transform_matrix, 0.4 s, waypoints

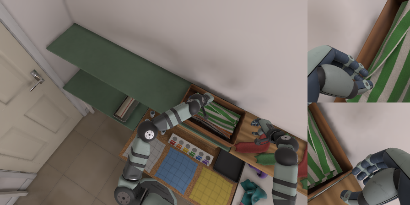R 621 -172 617, 5 9 -99, 93 35 8, 30, tips 13 18 104, 17 60 105, 3 61 105, -11 61 102. L 673 78 526, 13 -6 -99, -91 39 -14, 5, tips 13 -31 105, 17 -50 105, 4 -47 106, -11 -48 102. Base. Camera 132 172 1431, 39 17 -91, 50 -86 6
right matrix: -0.359 0.932 0.051 0.621 0.931 0.354 0.094 -0.172 0.069 0.082 -0.994 0.617; gripper: 0.030; thumb: 0.013 0.018 0.104; index: 0.017 0.060 0.105; middle: 0.003 0.061 0.105; ring: -0.011 0.061 0.102
left matrix: -0.399 -0.907 0.132 0.673 -0.917 0.395 -0.060 0.078 0.002 -0.145 -0.989 0.526; gripper: 0.005; thumb: 0.013 -0.031 0.105; index: 0.017 -0.050 0.105; middle: 0.004 -0.047 0.106; ring: -0.011 -0.048 0.102
base: 0.000 0.000 0.000

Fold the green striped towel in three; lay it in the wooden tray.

right matrix: -0.474 0.881 0.005 0.582 0.873 0.469 0.133 -0.203 0.114 0.067 -0.991 0.647; gripper: 0.029; index: 0.017 0.061 0.105; ring: -0.010 0.060 0.102
left matrix: -0.475 -0.869 0.139 0.665 -0.880 0.468 -0.077 0.059 0.002 -0.159 -0.987 0.521; gripper: 0.002; thumb: 0.013 -0.033 0.104; index: 0.017 -0.047 0.105; middle: 0.004 -0.047 0.105
